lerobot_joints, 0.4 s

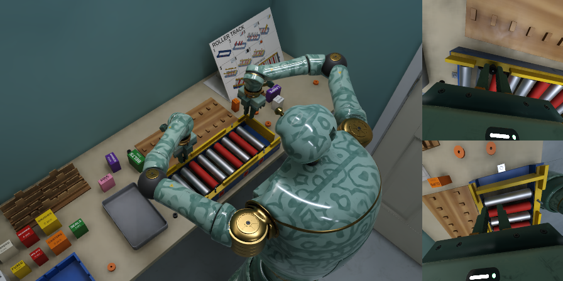R joints 107 47 -105 104 -114 96 -64, 478 -231 996, 0 2 -100, -100 0 0, 20. L joints 93 21 -98 82 117 -96 91, 525 92 935, 0 0 -100, 1 -100 0, 16. Torso joints 337. Base. Camera -164 599 2134, 45 -43 -79, -68 -73 1
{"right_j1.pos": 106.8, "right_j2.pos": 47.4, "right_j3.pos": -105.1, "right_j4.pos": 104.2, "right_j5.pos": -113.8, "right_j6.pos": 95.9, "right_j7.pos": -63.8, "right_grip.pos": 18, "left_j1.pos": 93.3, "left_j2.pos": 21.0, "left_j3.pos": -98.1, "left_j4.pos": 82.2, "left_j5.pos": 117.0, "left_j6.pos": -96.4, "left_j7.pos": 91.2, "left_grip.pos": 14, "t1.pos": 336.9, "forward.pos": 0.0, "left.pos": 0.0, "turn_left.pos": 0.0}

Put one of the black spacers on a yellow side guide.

{"right_j1.pos": 106.8, "right_j2.pos": 47.4, "right_j3.pos": -105.1, "right_j4.pos": 104.1, "right_j5.pos": -113.8, "right_j6.pos": 95.9, "right_j7.pos": -63.8, "right_grip.pos": 18, "left_j1.pos": 92.1, "left_j2.pos": 20.8, "left_j3.pos": -98.3, "left_j4.pos": 81.6, "left_j5.pos": 115.6, "left_j6.pos": -95.6, "left_j7.pos": 90.7, "left_grip.pos": 0, "t1.pos": 336.9, "forward.pos": 0.2, "left.pos": -0.1, "turn_left.pos": 0.0}
